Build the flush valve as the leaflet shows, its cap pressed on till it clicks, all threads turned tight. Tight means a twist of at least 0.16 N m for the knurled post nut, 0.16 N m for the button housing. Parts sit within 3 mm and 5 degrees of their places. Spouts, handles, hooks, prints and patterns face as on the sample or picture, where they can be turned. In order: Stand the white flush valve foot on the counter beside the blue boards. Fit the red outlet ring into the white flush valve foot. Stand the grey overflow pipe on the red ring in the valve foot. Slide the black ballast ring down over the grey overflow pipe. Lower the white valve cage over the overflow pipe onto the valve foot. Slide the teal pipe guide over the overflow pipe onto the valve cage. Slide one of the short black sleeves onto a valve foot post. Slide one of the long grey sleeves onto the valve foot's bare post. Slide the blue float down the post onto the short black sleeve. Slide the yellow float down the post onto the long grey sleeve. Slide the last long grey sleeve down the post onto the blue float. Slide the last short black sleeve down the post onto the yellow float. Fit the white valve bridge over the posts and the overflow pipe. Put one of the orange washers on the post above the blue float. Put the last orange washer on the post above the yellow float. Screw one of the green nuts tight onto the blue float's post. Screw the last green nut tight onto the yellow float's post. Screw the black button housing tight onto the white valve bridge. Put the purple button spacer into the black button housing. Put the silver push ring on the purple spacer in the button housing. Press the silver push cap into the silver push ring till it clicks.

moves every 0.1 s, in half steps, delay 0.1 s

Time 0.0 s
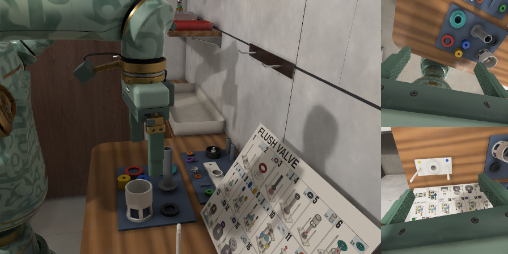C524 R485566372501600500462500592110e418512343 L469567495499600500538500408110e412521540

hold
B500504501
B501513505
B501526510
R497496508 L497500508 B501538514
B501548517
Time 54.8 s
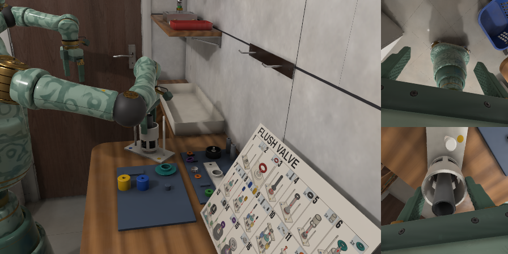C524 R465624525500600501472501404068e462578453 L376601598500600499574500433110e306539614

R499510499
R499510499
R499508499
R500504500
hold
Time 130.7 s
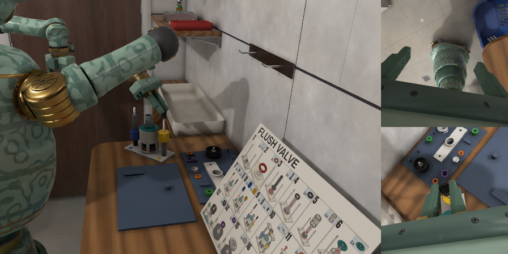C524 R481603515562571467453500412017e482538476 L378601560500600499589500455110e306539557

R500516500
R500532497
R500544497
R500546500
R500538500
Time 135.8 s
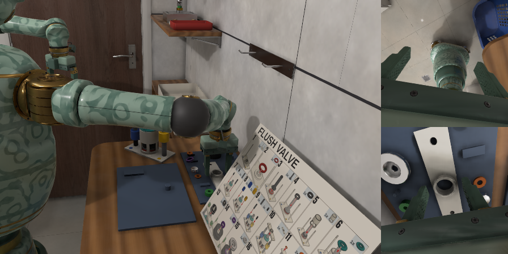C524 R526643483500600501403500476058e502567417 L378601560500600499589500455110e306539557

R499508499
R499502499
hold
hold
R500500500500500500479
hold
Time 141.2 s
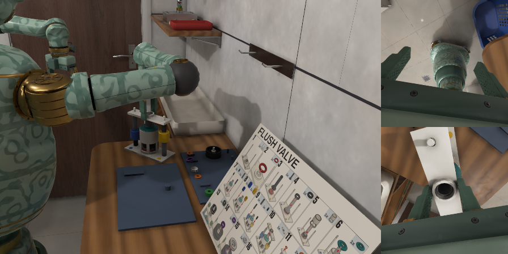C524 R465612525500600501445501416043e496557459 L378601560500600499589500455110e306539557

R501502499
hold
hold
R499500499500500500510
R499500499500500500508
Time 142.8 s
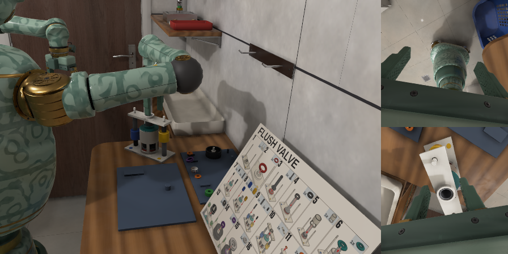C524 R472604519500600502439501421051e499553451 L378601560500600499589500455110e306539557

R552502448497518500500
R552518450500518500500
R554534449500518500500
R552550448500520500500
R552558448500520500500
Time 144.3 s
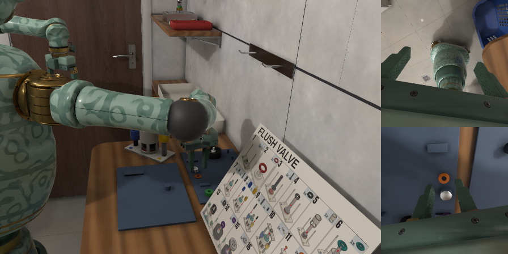C524 R511638482500600501409500458036e501567412 L378601560500600499589500455110e306539557

hold
hold
hold
R497498500500502500500
R497500500
R500506500
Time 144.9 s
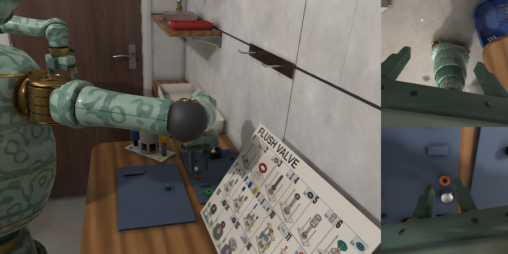C524 R511639482500600501409501458036e501567412 L378601560500600499589500455110e306539557

R500512500
R500522500
R499528499
R499522499
R500510500
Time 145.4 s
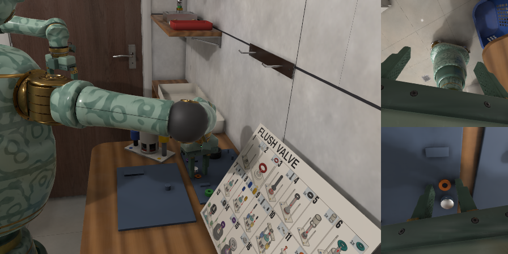C524 R511644482500600501409500458036e501568413 L378601560500600499589500455110e306539557

R500504500
hold
hold
R499498499500500500480
hold
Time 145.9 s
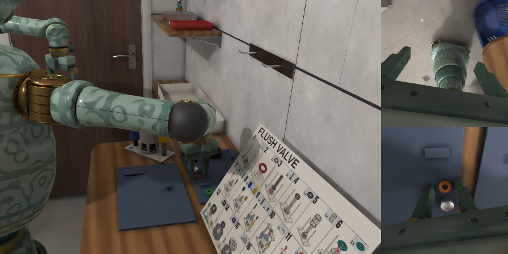C524 R511645482500600501409500458031e501568413 L378601560500600499589500455110e306539557

hold
hold
R500498500500500500496
R501488499
R499474499
R493458504500502500500
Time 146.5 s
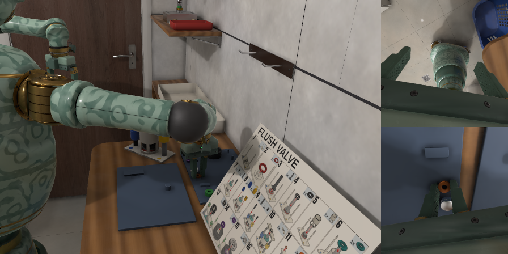C524 R511643482500600501409500458020e501567412 L378601560500600499589500455110e306539557

R484446512500506500500
R470440526500512500500
R457434539500518500500e506480530
R445430547499522501500
R439426552499524501500
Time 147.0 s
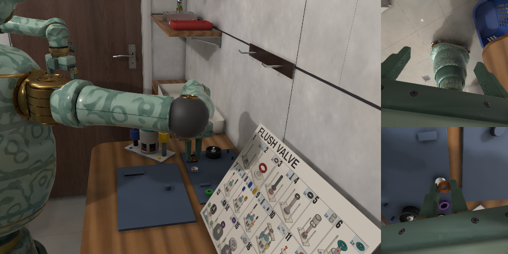C524 R505630487500600501406501466020e502565415 L378601560500600499589500455110e306539557

R438428554499526501500
R436430555500528500500
R436434555500526500500
R438440554500526500500
R438450554501526501500
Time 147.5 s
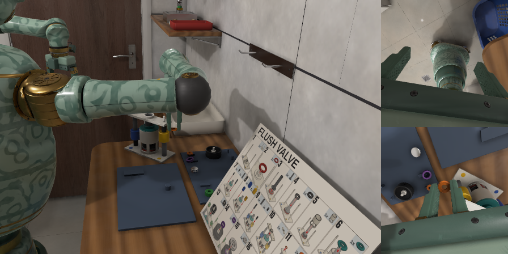C524 R486609503500600500400500492020e502554435 L378601560500600499589500455110e306539557

R438462554501526501500
R438476554500526500500
R438488554500526500500
R438498554501526501500
R438504554501526501500
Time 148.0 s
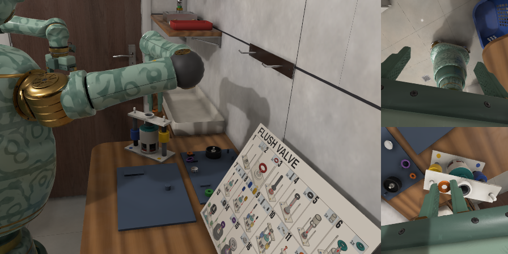C524 R469601518500600500402500517020e497547454 L378601560500600499589500455110e306539557

R436506552501526501500
R438508551503526500500
R448510544501522499500
R461508534500516500500
R475506521501510501500
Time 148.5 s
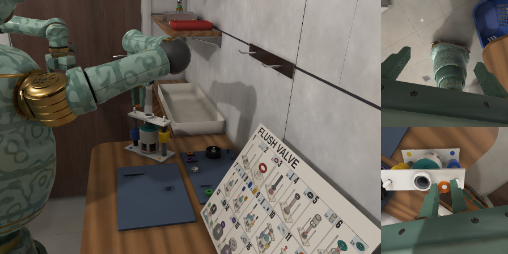C524 R454604532500600500408500539020e488544470 L378601560500600499589500455110e306539557

R487504510
R496500504501502501500
hold
hold
hold
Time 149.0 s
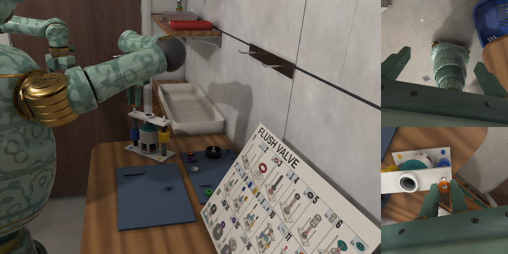C524 R451604535499600501410499543020e487544472 L378601560500600499589500455110e306539557

R500502497
R501506499
R501508499
R501508499
R499508499
R499508499
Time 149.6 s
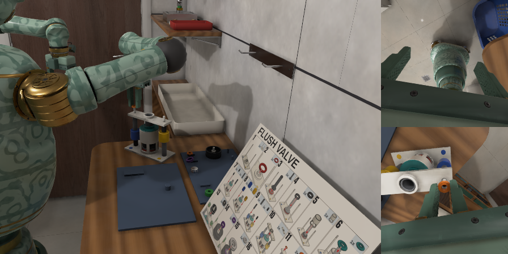C524 R451606534499600501410499543020e488545472 L378601560500600499589500455110e306539557

R499508499
R501508499
R501508499
R499508499
R499508499
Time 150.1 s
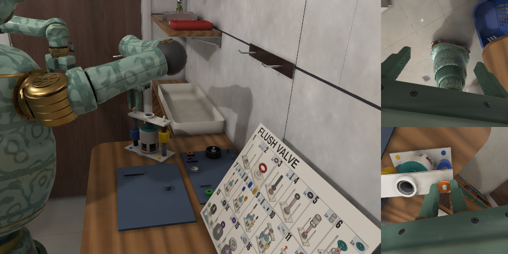C524 R451609534499600501409499543020e488547472 L378601560500600499589500455110e306539557

R499508499
R500510500
R500510500
hold
R499500499
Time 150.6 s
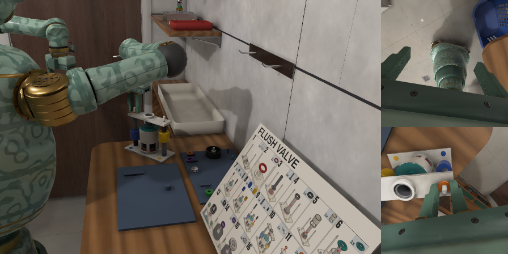C524 R451611534499600501410499543020e488548472 L378601560500600499589500455110e306539557

hold
hold
R500500500500500500510
R500500500500500500509
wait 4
R500498497
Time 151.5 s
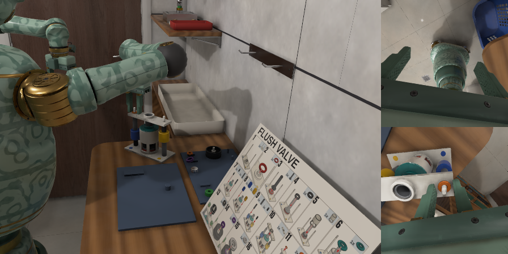C524 R451612535499600501410499543029e488548472 L378601560500600499589500455110e306539557

R500488497
R501476499
R506466497
R516464493500502500500
R537470487501504499500
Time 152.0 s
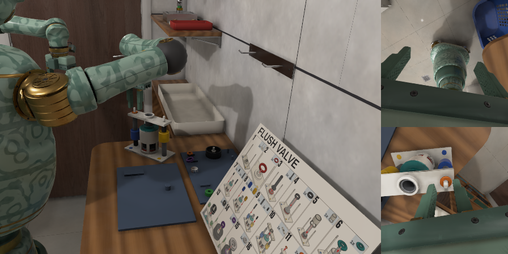C524 R452606534499600501410499543029e488546471 L378601560500600499589500455110e306539557

R558480480500506500507
R573490475499506499500
R580496474499506499500
R583502474500506500500
R581508472500508500500
